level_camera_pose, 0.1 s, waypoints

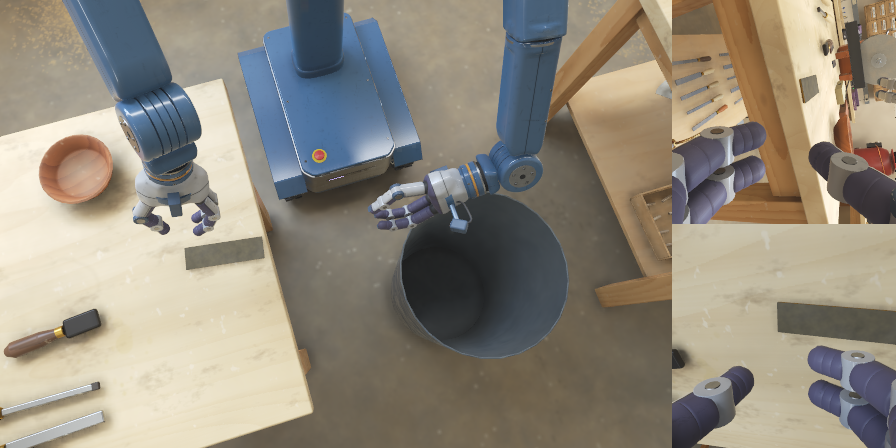R -233 715 171, -17 95 -27, 95 22 20, 32, tips 0 -27 145, 12 22 146, -12 22 146. L 84 812 214, -91 30 -28, -36 -91 19, 26, tips 0 24 146, 12 -19 147, -12 -19 147. Camera 1733, 0 97 23, 100 0 0
R442679293483595473595522520032t500500500i500500500m500500500 L521703304409530472464409519026t500500500i500500500m500500500

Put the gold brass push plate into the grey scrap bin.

R442683290483595472595523519032t500502500i500502500m500502500 L508708299406522474475404508014t500495499i500503499m500503499
